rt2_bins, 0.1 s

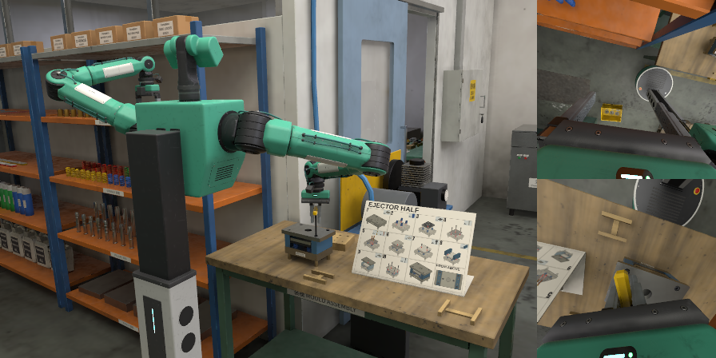R 486 -230 203, -6 -2 -100, -42 91 1, 15. L 301 504 642, 0 0 -100, 0 -100 0, 110. Base. Camera -1069 -1122 773, 79 57 -22, 58 -82 -4

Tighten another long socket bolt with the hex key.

0 128 128 127 128 128 128 255 128 128 128 128 128 128 0 128 128 128
